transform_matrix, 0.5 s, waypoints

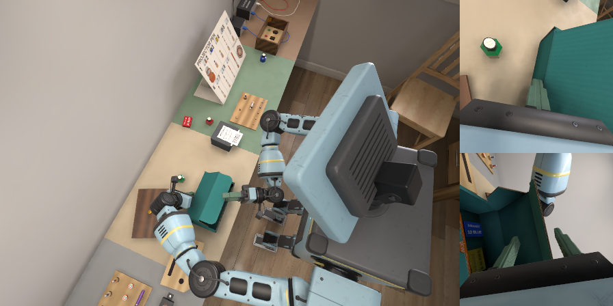R 383 71 199, 90 44 7, -8 -1 100, 70. L 537 95 77, -23 -47 -86, -96 -2 26, 0. Base. Camera 324 228 1098, 11 -36 -93, -93 -37 3
right matrix: -0.436 -0.078 0.897 0.383 0.900 -0.010 0.436 0.071 -0.025 0.997 0.075 0.199; gripper: 0.070
left matrix: 0.136 -0.965 -0.225 0.537 -0.885 -0.016 -0.465 0.095 0.445 0.263 -0.856 0.077; gripper: 0.000
base: 0.000 0.000 0.000

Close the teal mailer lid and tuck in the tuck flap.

right matrix: -0.401 0.258 0.879 0.353 0.912 0.019 0.411 0.057 0.090 0.966 -0.243 0.228
left matrix: 0.142 -0.964 -0.227 0.536 -0.884 -0.020 -0.467 0.095 0.445 0.267 -0.855 0.076
